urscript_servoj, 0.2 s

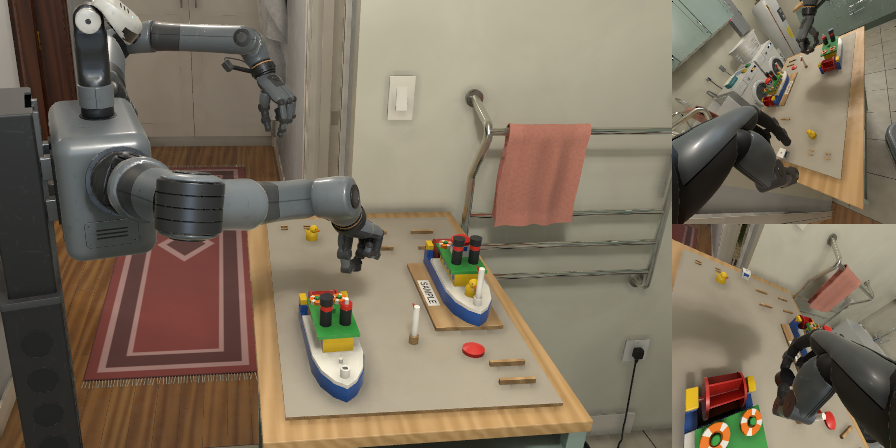R joints 69 105 -79 137 82 -35 20, 498 -250 1010, 1 0 -100, 83 56 1, 10, tips 16 28 107, 25 63 109, 6 44 64, -14 43 57. L joints 114 106 -103 116 132 -61 -36, 499 296 1131, -2 0 -100, -50 87 1, 19, tips 16 -22 124, 26 -71 125, 6 -44 75, -13 -40 66. Torso joints 664. Base. Camera -42 -1426 1711, 35 84 -42, 93 -37 4
servoj([1.2113, 1.8410, -1.3757, 2.3835, 1.4260, -0.6138, 0.3530]) # right
rq_move(229) # right
set_thumb([0.016, 0.028, 0.107]) # right
set_index([0.025, 0.063, 0.109]) # right
set_middle([0.006, 0.044, 0.064]) # right
set_ring([-0.014, 0.043, 0.057]) # right
servoj([1.9859, 1.8447, -1.7909, 2.0218, 2.2991, -1.0643, -0.6225]) # left
rq_move(204) # left
set_thumb([0.016, -0.022, 0.124]) # left
set_index([0.026, -0.071, 0.125]) # left
set_middle([0.006, -0.044, 0.075]) # left
set_ring([-0.013, -0.040, 0.066]) # left
set_torso([0.664])
set_base([0.000, 0.000, 0.0000])

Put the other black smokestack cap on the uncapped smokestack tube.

servoj([1.2502, 1.9937, -1.3522, 2.3481, 1.8823, -0.6501, -0.1722]) # right
rq_move(255) # right
set_thumb([0.017, 0.031, 0.106]) # right
set_index([0.025, 0.059, 0.107]) # right
set_middle([0.006, 0.045, 0.064]) # right
set_ring([-0.013, 0.042, 0.058]) # right
servoj([1.9859, 1.8436, -1.7909, 2.0216, 2.2977, -1.0636, -0.6216]) # left
rq_move(203) # left
set_thumb([0.016, -0.021, 0.124]) # left
set_index([0.025, -0.071, 0.125]) # left
set_ring([-0.013, -0.040, 0.067]) # left
set_base([0.000, 0.000, -0.0004])
